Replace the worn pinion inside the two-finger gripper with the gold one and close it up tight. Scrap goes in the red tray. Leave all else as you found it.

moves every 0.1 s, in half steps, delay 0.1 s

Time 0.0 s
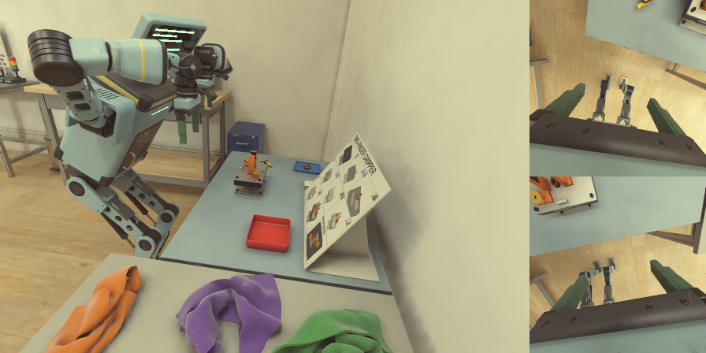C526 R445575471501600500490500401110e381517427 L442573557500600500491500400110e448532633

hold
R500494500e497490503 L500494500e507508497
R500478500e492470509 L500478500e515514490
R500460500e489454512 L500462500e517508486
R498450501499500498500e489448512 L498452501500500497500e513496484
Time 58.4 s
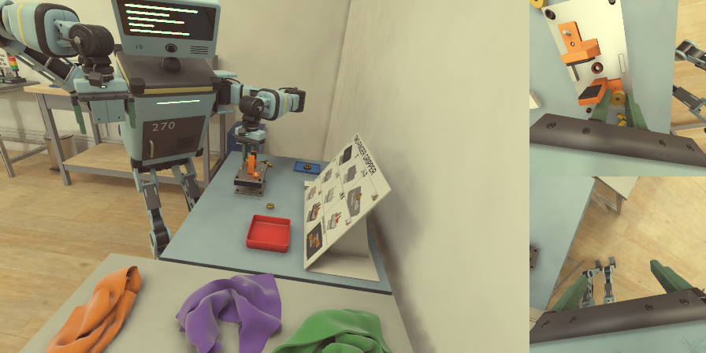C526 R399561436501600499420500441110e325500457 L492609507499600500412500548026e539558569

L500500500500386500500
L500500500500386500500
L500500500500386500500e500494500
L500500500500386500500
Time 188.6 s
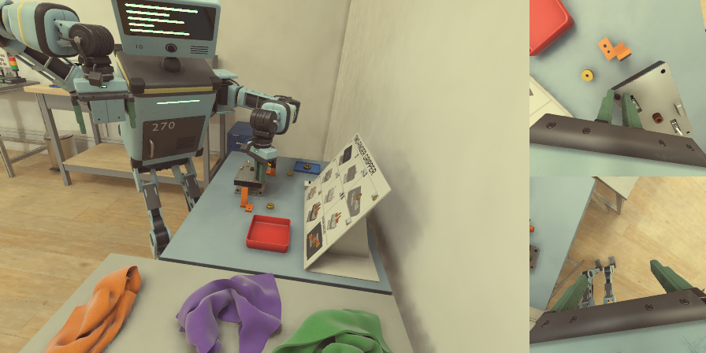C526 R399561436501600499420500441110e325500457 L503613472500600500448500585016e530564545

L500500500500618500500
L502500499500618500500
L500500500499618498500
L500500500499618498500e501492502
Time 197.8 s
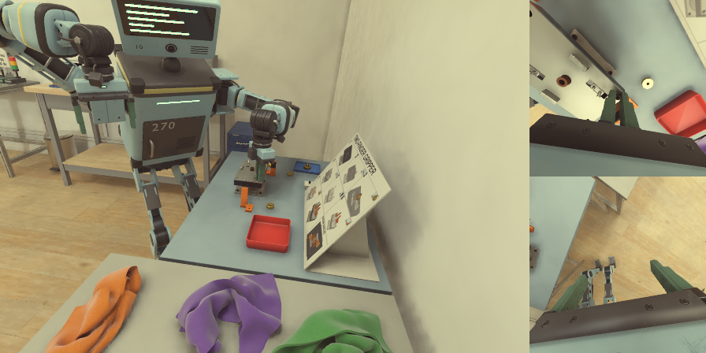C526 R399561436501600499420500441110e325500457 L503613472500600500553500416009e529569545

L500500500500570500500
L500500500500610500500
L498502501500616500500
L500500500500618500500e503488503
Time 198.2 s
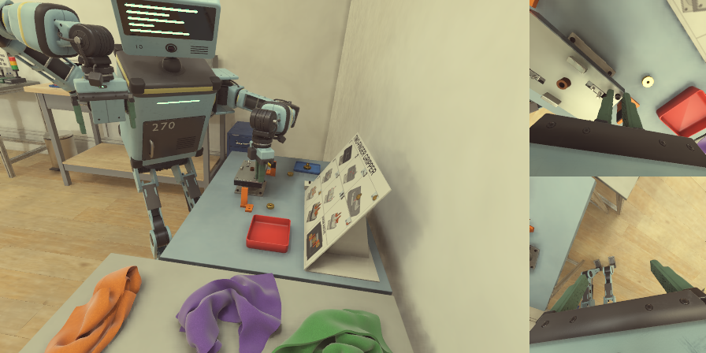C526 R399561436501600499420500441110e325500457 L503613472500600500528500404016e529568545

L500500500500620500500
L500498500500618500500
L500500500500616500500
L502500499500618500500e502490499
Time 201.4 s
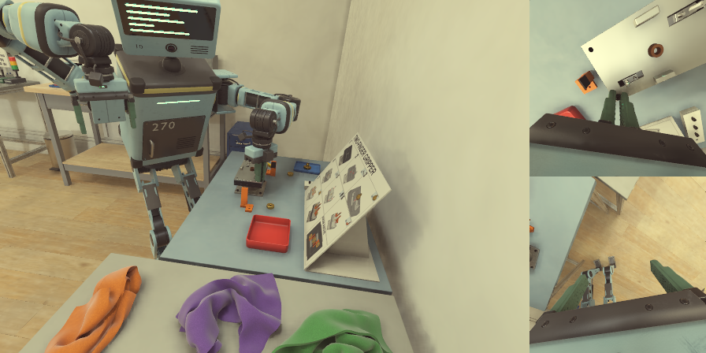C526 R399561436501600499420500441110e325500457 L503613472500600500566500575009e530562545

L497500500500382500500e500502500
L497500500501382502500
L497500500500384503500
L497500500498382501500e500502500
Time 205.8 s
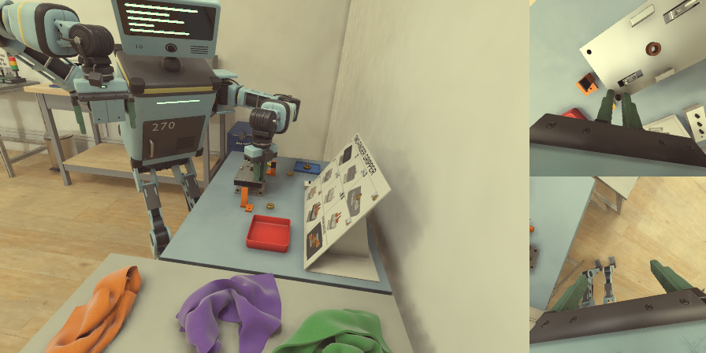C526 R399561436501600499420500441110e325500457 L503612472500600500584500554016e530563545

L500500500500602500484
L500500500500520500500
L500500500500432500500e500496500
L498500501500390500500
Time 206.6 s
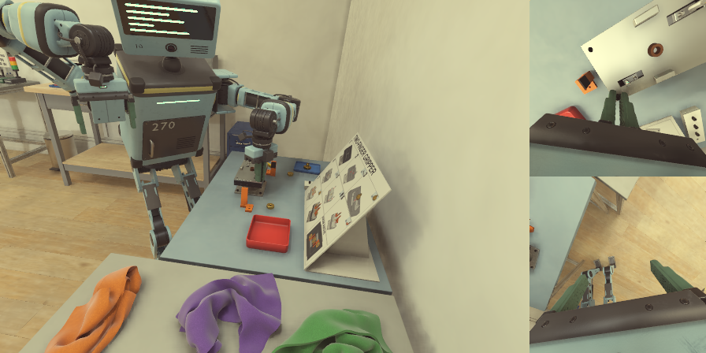C526 R399561436500600499420500441110e325500457 L503613472500600500567500575008e530563545

L497500500500382500500
L497500500501382502500
L497500500500384503500e500502500
L497500500498382501500
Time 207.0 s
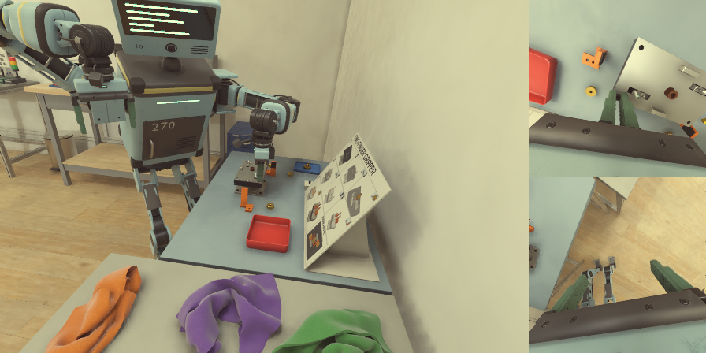C526 R399561436500600499420500440110e325500457 L503613472500600500484500599008e530564545

L497500500500382500500
L497500500500382500500e499504498
L497500500498382501500
L499500498498382501500
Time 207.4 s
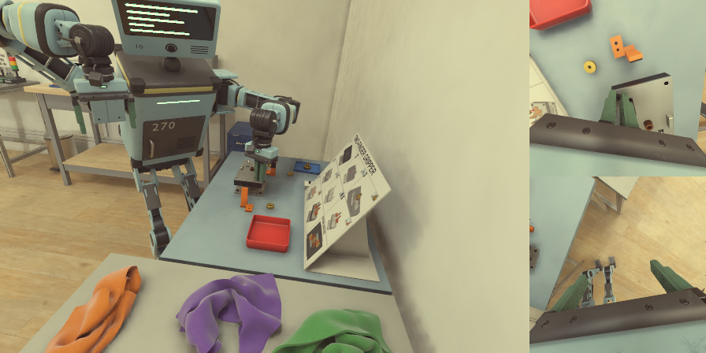C526 R399561436500600499420500441110e325500457 L503613472500600500420500560008e530564545

L499500498501384502500e499504498
L499500498501382502500
L499500498498382501500
L499500498498384501500e500502500
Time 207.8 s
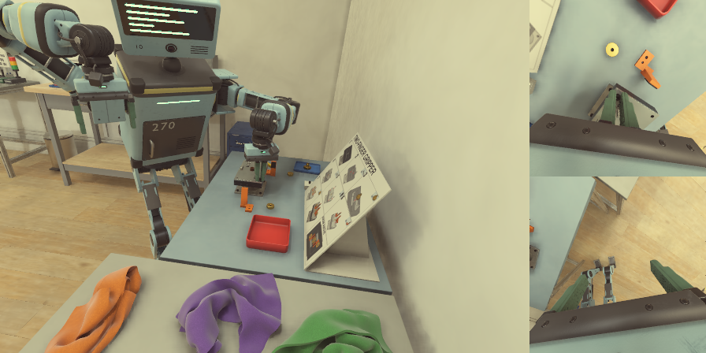C526 R399561436500600499420500441110e325500457 L503613472500600501403500476008e530565545

L499500498500382500500
L500500500500382500500
L500500500500384500500
L500500500500382500500
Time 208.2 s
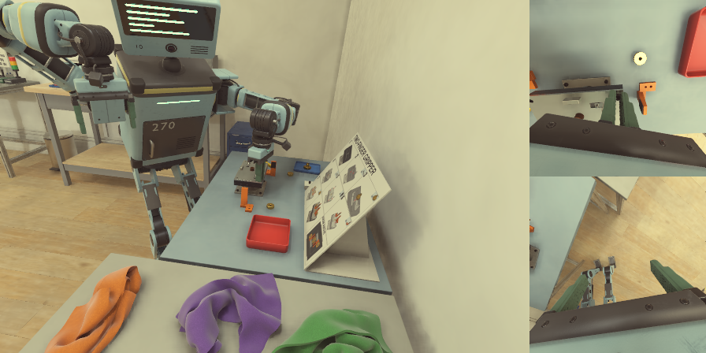C526 R399561436501600499420500441110e325500457 L503612472500600500468500405008e529567545

L500500500500382500500e500504500
L500500500500382500500
L500498500499390498500
L500494500499430498500
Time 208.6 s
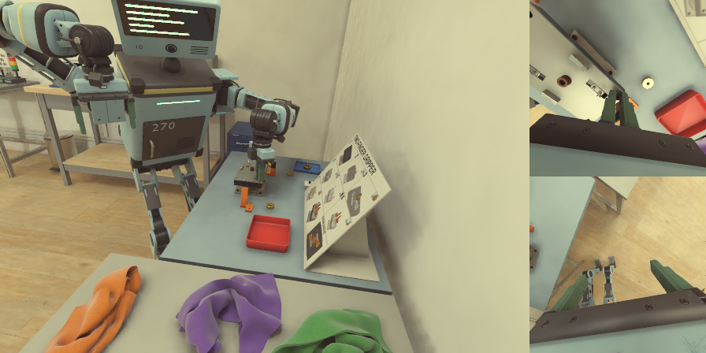C526 R399561436500600499420500441110e325500457 L503612472500600501553501415008e529568545

L498492501
L500492500
hold
hold
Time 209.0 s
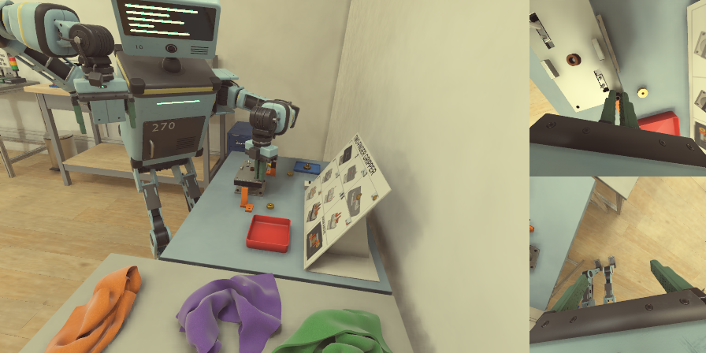C526 R399561436501600499420500441110e325500457 L503611473500600500576500435008e529569545

hold
L501474502500516500500
L509450505500536500500
L538456521500556500500e516468523
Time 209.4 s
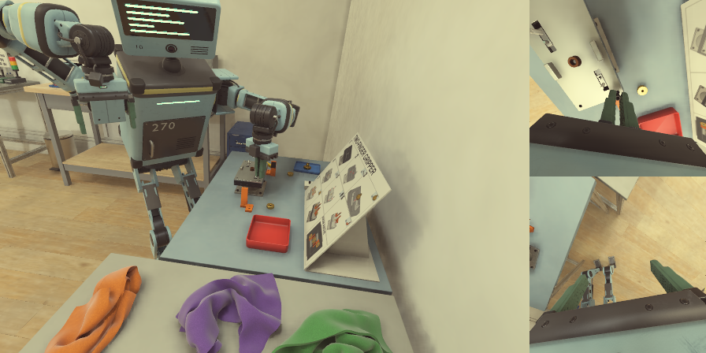C526 R399561436500600499420500441110e325500457 L504607473500600500570500429008e529568545

L564478538501570502500
L582498547501574502500
L588514550500574500500
L590520551500572500500
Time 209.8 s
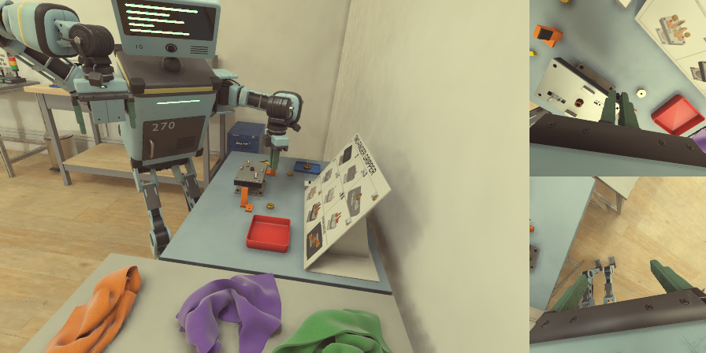C526 R399561436501600499420500441110e325500457 L518604481500600500526500403008e534564553

L591518553500572500500
L590518551500570500500e516496562
L590518551500570497500
L588516552500572497500
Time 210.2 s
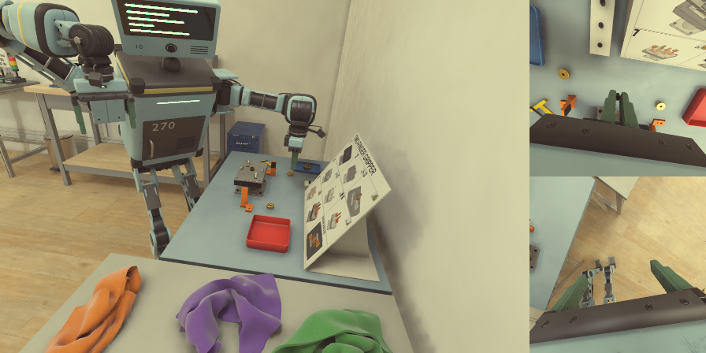C526 R399561436501600499420500441110e325500457 L538608492499600500473500404008e538564568

L588518552500572500500
L590518551500572500500
L589520547500572500500
L589520528500574497500e502492506
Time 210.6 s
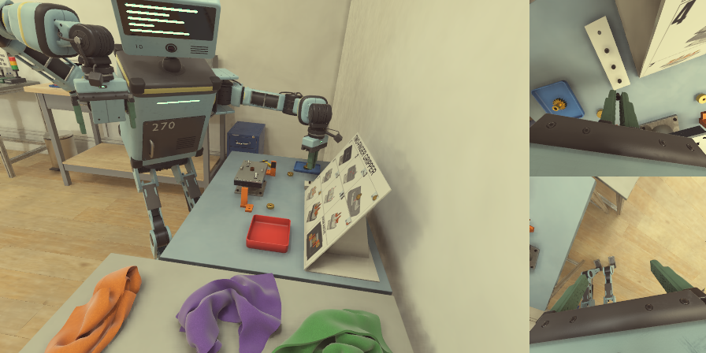C526 R399561436501600499420500441110e325500457 L557612503499600500427500431008e540564578

L588518504500574497500
L578516476499570498500
L568518453499566498500
L551524451500558497500
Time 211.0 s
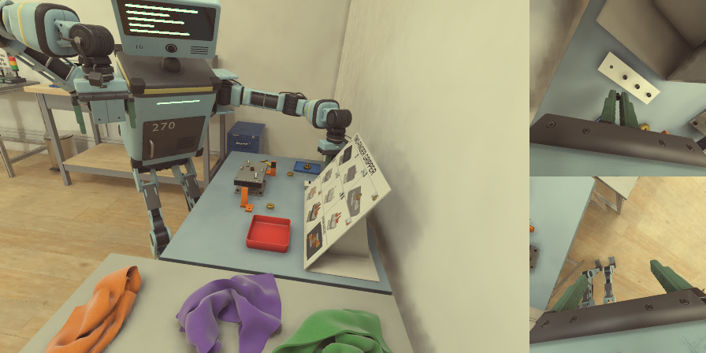C526 R399561436501600499420500441110e325500457 L575616503499600500403499478008e539564574

L528534467500550497500
L513532484500534497500
L505518493499516498500
hold
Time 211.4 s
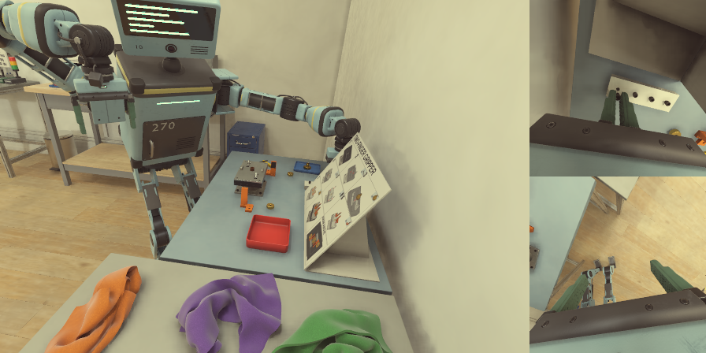C526 R399561436500600499420500441110e325500457 L581622497500600500400500508008e536566561

hold
hold
hold
L499512498
L499524498
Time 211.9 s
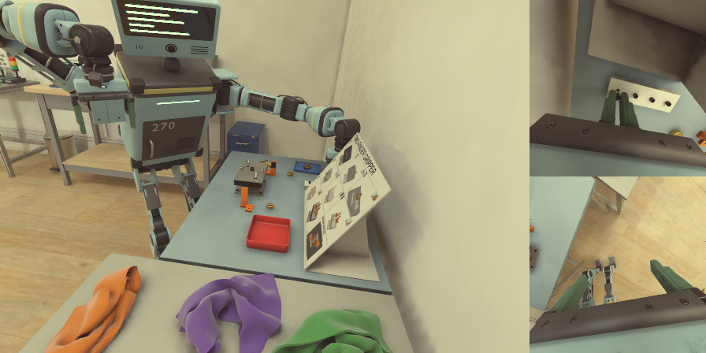C526 R399561436501600499420500441110e325500457 L581622497500600500400500509008e536566561

L500526500
L500520500
L500512500
hold
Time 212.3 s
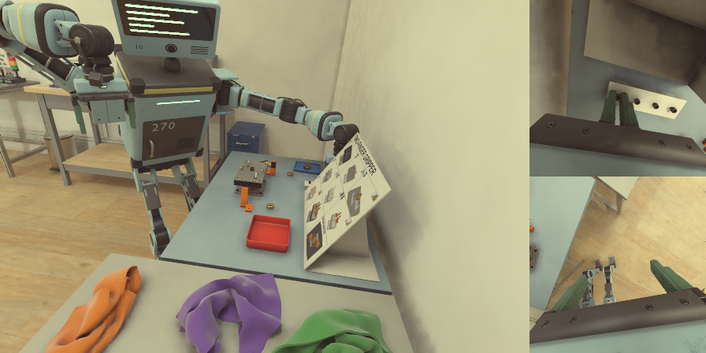C526 R399561436501600499420500441110e325500457 L581627497500600500400500509008e536568560

hold
L500500500500500500510
L500500500500500500509
hold
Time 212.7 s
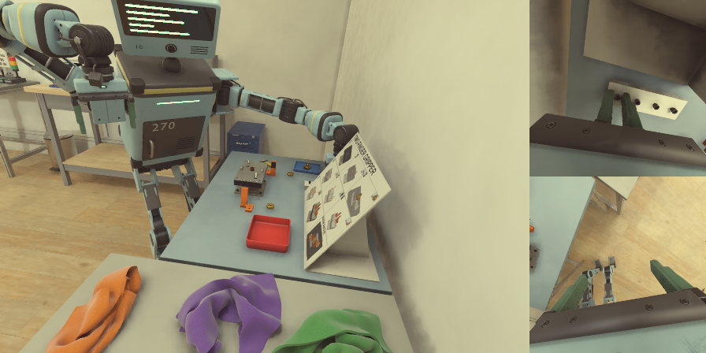C526 R399561436501600499420500441110e325500457 L581628497500600500400500509018e536568560

hold
L500486500
L500460500
L484442505
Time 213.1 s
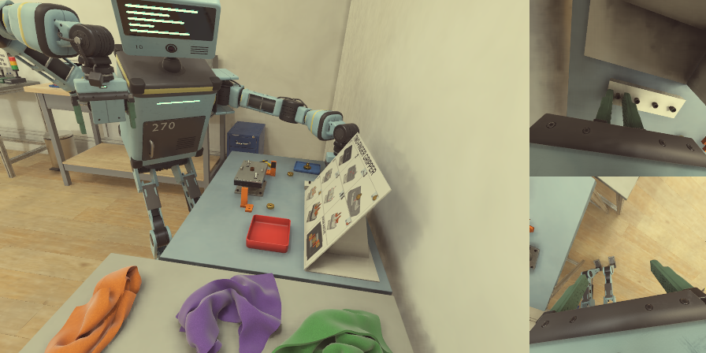C526 R399561436500600499420500441110e325500457 L581625497500600500400500509017e536568560

L455440518501502502500e516476552
L430452525e517480569
L411468523
L402482512500502500540
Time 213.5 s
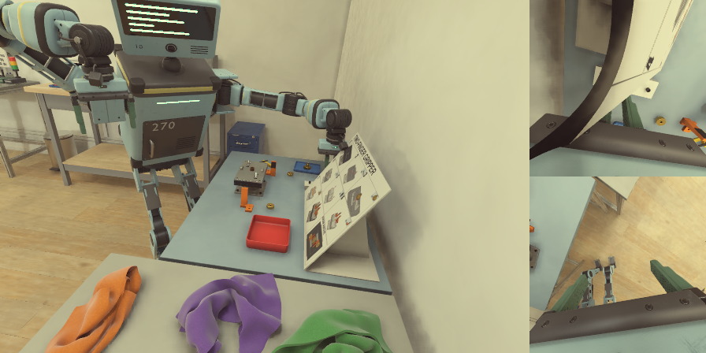C526 R399561436501600499420500440110e325500457 L570614501500600500401500510017e539563570

L399484499501502502540
L397484490501502502540
L396484486501502502540
L398486487501500502540
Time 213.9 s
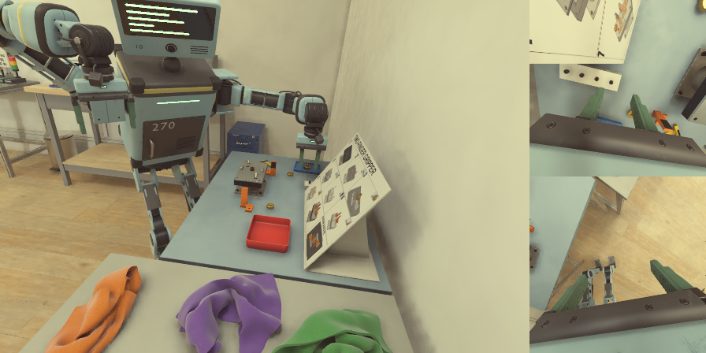C526 R399561436501600499420500441110e325500457 L548610500501600500401501512055e540563577

L399486486500500503540e499494486
L399484486500502503500
L399484486
L398484487
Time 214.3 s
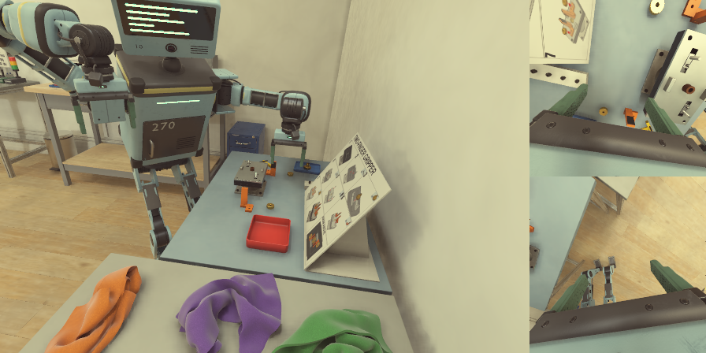C526 R399561436500600499420500441110e325500457 L529607498501600500401501512102e539563574

L399484486501502502500
L402484486
L405486487e487492449
L423498490
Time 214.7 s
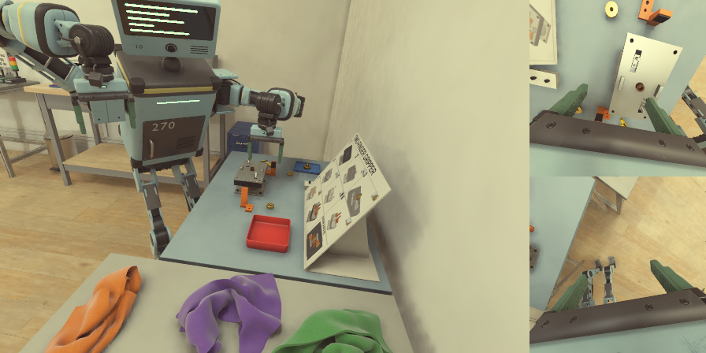C526 R399561436500600499420500441110e325500457 L505603494500600500401500513102e538563565

L455520495500502500500
L480528498
hold
L497502500
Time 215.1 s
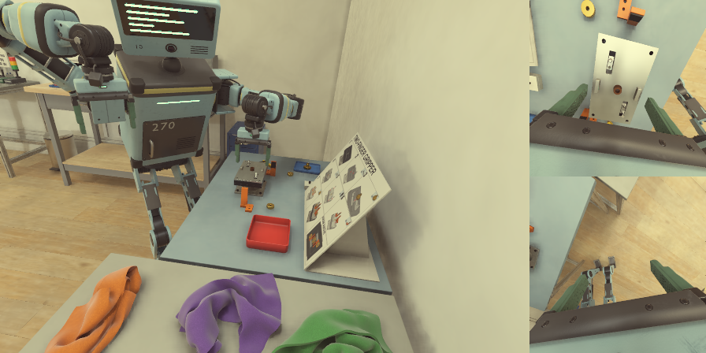C526 R399561436500600499420500441110e325500457 L496606493500600500401500514102e536564558

hold
L500500500
L502508499
L503520500
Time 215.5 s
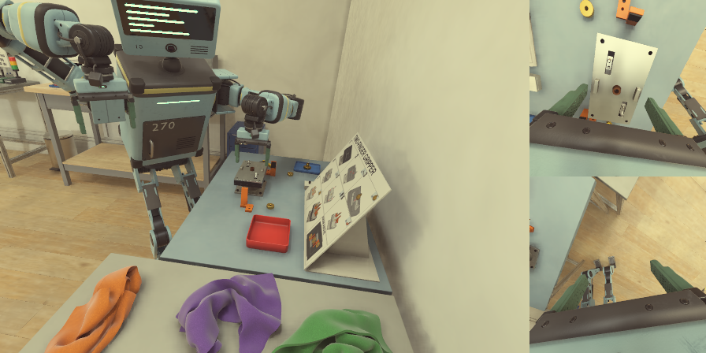C526 R399561436501600499420500441110e325500457 L495606493500600500401500514102e536564558

L503526500
L500528500
L500522500
L500510500
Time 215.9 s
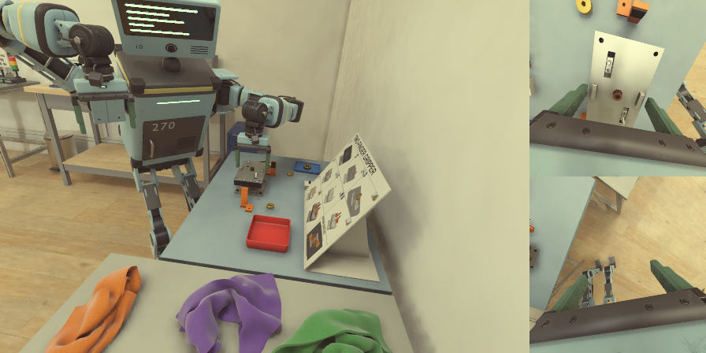C526 R399561436501600499420500441110e325500457 L496611493500600500401500514102e536566559

hold
hold
L500500500500498500476
hold
hold
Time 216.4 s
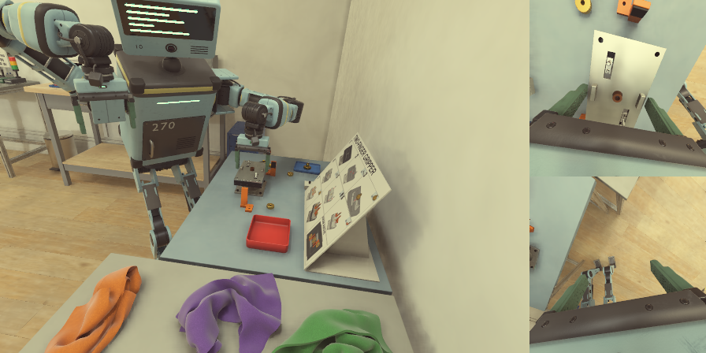C526 R399561436501600499420500441110e325500457 L496612493500600500401500513098e536567559

hold
L500492500
L500478500
L500466500
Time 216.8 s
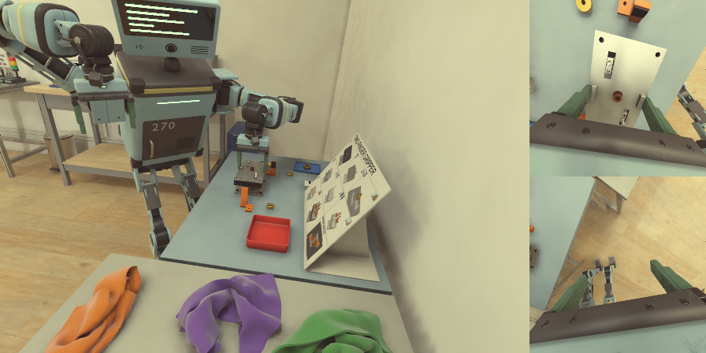C526 R399561436501600499420500441110e325500457 L496612493500600500401500513088e536567559

L500464500
L507456499
L519446498
L546456496e507472515
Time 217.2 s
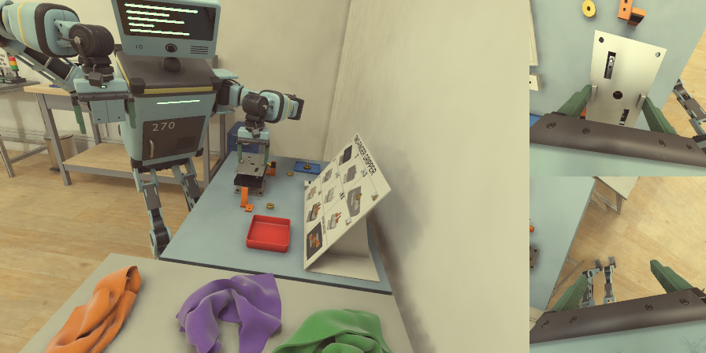C526 R399561436501600499420500441110e325500457 L496604493500600500401500513087e536563559

L579488496e511486532
L602514495
L607528493
L597544494
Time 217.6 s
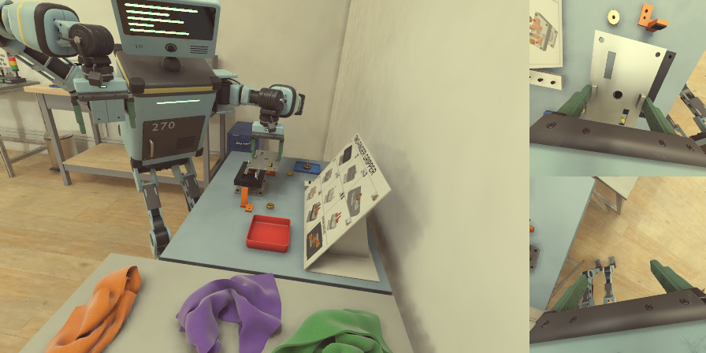C526 R399561436501600499420500440110e325500457 L512600492500600500401500513087e538560564

L580564495
L557582495
L532590498
L512582498e498528507
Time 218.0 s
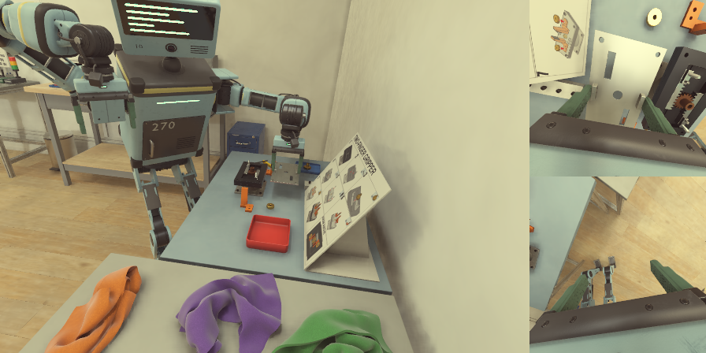C526 R399561436501600499420500441110e325500457 L528611491500600500401500513087e538566568

L503562500
L498540501
L497530500
L499520498
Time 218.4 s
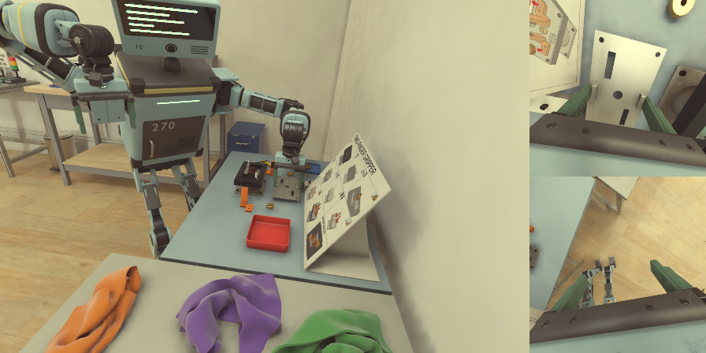C526 R399561436501600499420500441110e325500457 L531627491500600500401500513087e537571569

hold
hold
L498502501500500500514
hold
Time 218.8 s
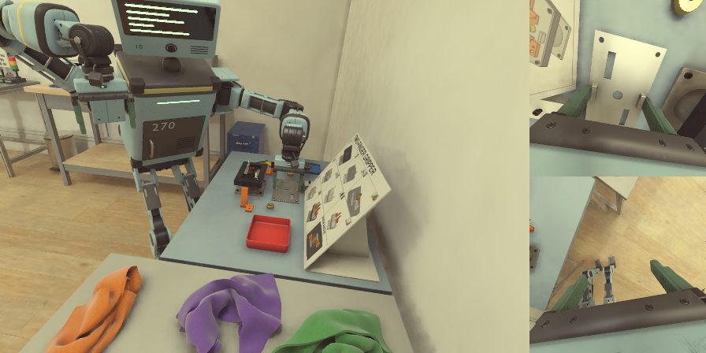C526 R399561436501600499420500441110e325500457 L531630491500600500401500513087e537572568

hold
hold
L500496500
L500472500
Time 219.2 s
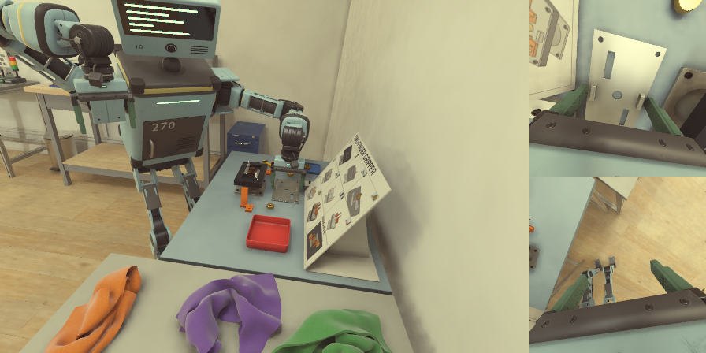C526 R399561436501600499420500441110e325500457 L531631491500600500401500513101e537573568

L500442500
L494418499
L483408501
L457414504e502460490
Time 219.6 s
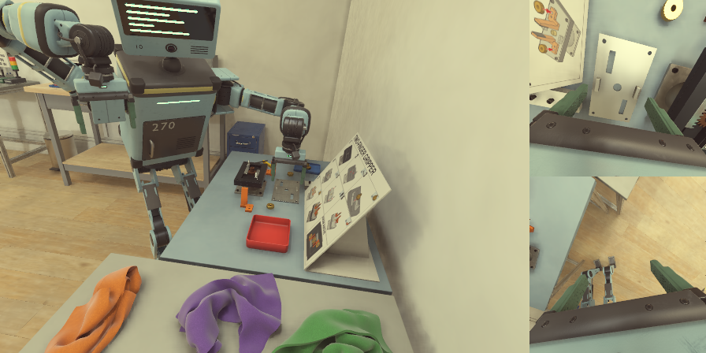C526 R399561436500600499420500441110e325500457 L530620491500600500401500513101e538569568

L431432504501500502460
L411456505501500502460
L400478506500500500460
L398490507500502500460
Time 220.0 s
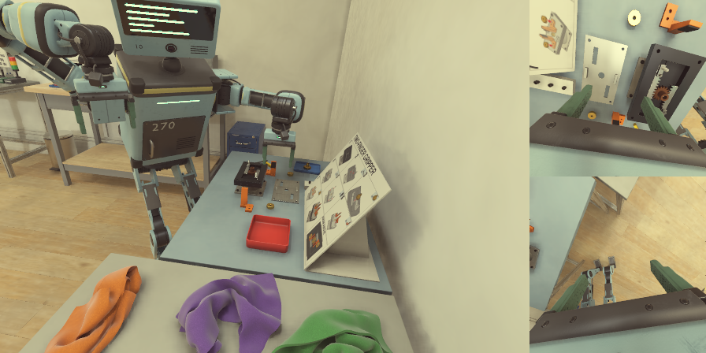C526 R399561436500600499420500441110e325500457 L517604492500600500401500513080e538562566

L405496507501500502462
L433514503501500502500
L464530500
L486524501
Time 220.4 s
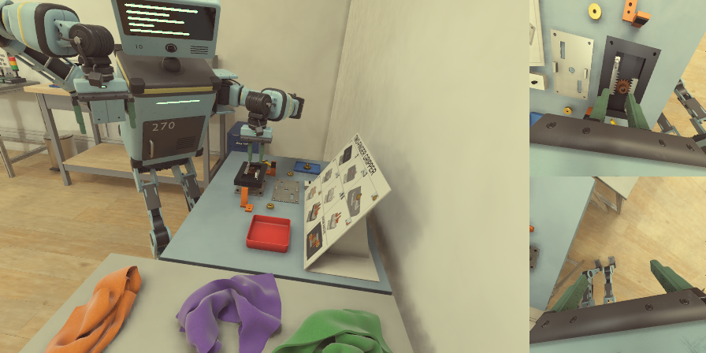C526 R399561436501600499420500441110e325500457 L498604493500600500401500513028e536564559

hold
hold
hold
L502514499
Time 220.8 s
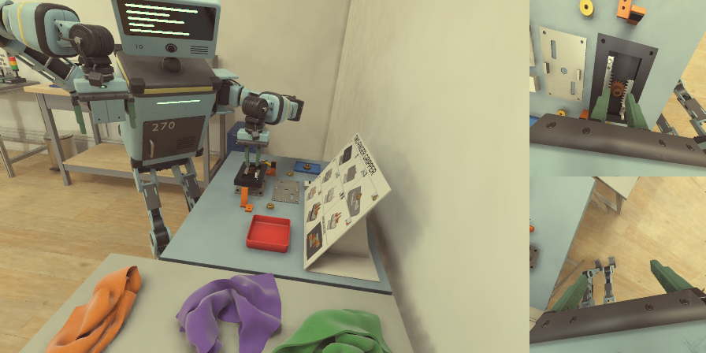C526 R399561436500600499420500441110e325500457 L496607493500600500401500513028e536565558

L502526499
L500528500e501506504
L500524500
L500514500
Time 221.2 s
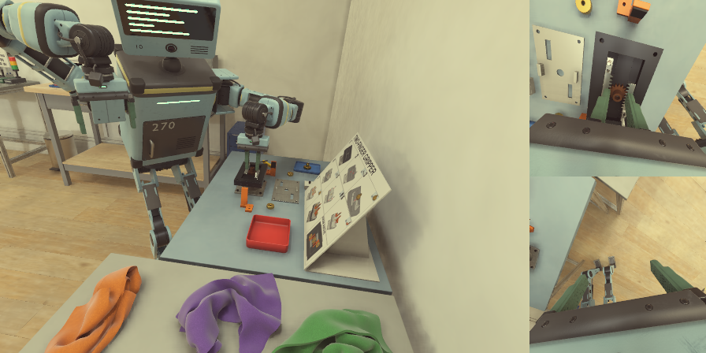C526 R399561436501600499420500441110e325500457 L496612493500600500401500513028e536567559

hold
hold
L500500500500500500472
hold
hold
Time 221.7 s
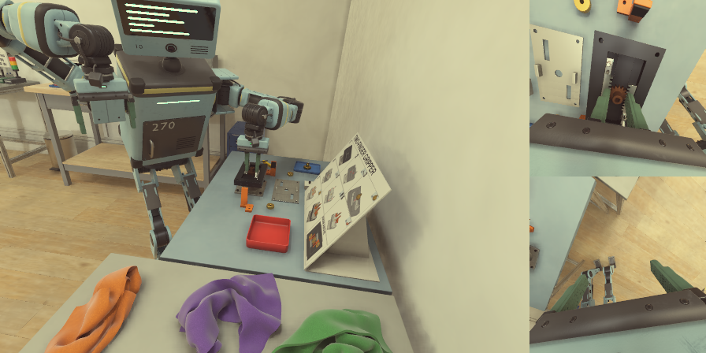C526 R399561436501600499420500441110e325500457 L496613493500600500401500513028e536567559

hold
L500498500
L500486500
L500472500
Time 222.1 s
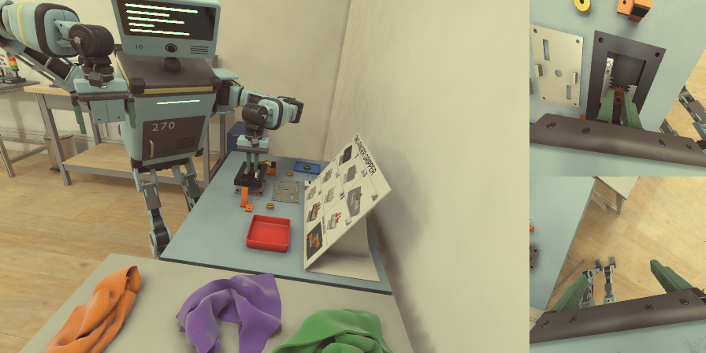C526 R399561436501600499420500441110e325500457 L496613493500600500401500513015e536567559

L500466500
L500464497
L503454488
L507448474
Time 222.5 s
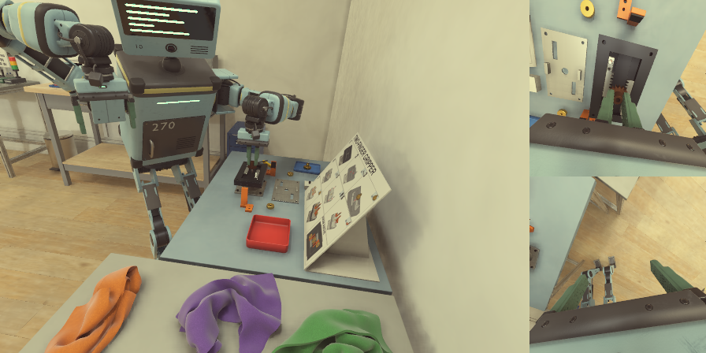C526 R399561436501600499420500441110e325500457 L496606493500600500401500513015e536564558

L513466443
L521490414
L524504399
L525510398e462490430
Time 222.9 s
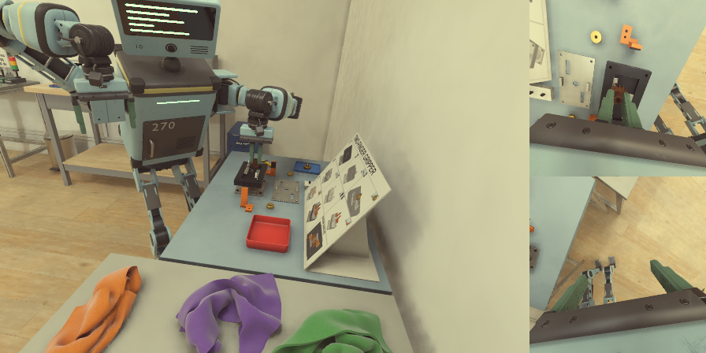C526 R399561436500600499420500441110e325500457 L499599478499600501401499513015e532561549

L524512402e458486431
L521514408
L516526436
L509538467
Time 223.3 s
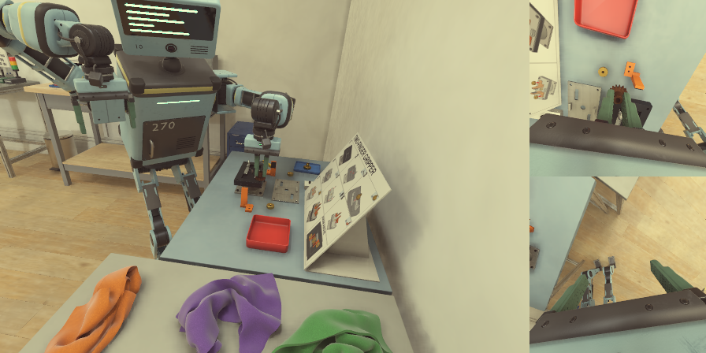C526 R399561436500600499420500441110e325500457 L504602460499600501401499513015e523559534

L504528489
hold
L500500500
hold
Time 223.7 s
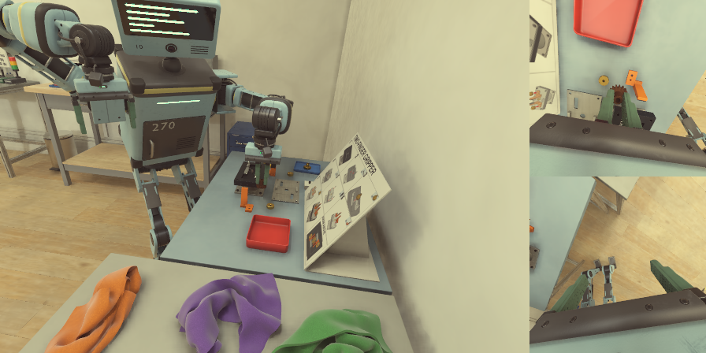C526 R399561436500600499420500440110e325500457 L505607456500600500401500513015e521561531

hold
B501498502
B503494505
B505489508
B508484510
